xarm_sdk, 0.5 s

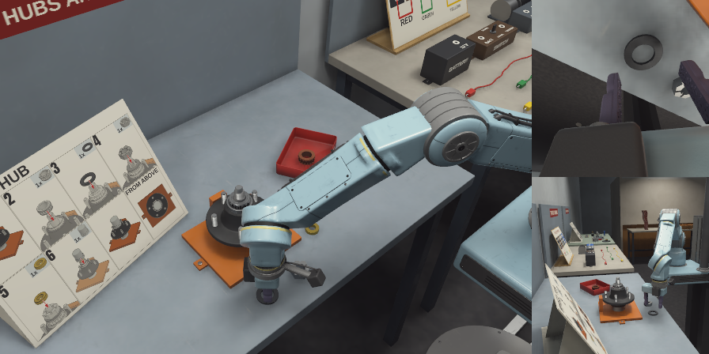R 350 587 907, -1 -1 -100, 74 -67 0, 58. Base. Camera -83 948 1755, 56 -46 -69, -64 -77 0
arm.set_servo_cartesian([350.2, 586.8, 907.0, -179.8, 0.9, 48.0])
arm.set_gripper_position(690)
base.move(0.0, 0.0, 0.0)

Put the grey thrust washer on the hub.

arm.set_servo_cartesian([350.9, 586.8, 896.5, -179.8, 0.7, 48.0])
base.move(0.0, -0.1, 0.0)
